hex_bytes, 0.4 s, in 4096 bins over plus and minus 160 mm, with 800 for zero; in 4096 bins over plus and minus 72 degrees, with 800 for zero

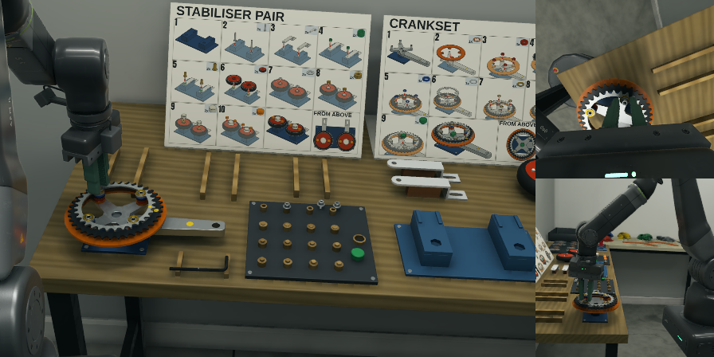R -257 657 904, 0 100 0, 30 0 95, 18. Base. Camera 737, 3 57 82, 100 -5 0

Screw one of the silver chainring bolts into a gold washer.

8027FC8028058002CBD52800800800
